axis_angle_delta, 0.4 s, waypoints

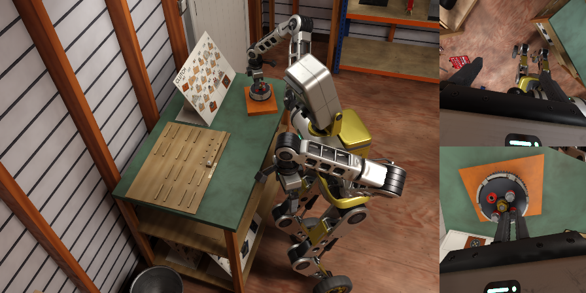R 117 -584 129, 0 0 -100, 9 100 0, 11. L 283 287 466, 0 0 -100, 0 -100 0, 110. Base. Camera 550 981 1527, -9 -66 -75, -97 24 -10

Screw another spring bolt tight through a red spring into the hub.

right position: 0.1 0.0 0.1; rotation: -0.38 -0.33 0.86 0.6; gripper: 2.6
left position: 0.0 0.0 0.0
